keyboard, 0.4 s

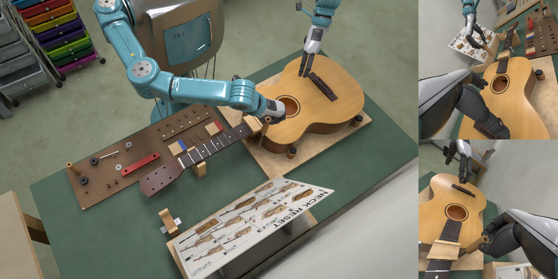R 195 849 497, 2 100 7, 100 -2 8, 12, tips 15 33 124, 24 61 126, 6 59 125. L 352 860 752, 0 100 0, 23 0 97, 96, tips 15 12 123, 21 -106 124, 4 -106 125. Base. Camera 1089, 0 89 45, 100 0 0

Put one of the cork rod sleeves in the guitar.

R> f62 s1 q6 x12 thumb -1 0 0
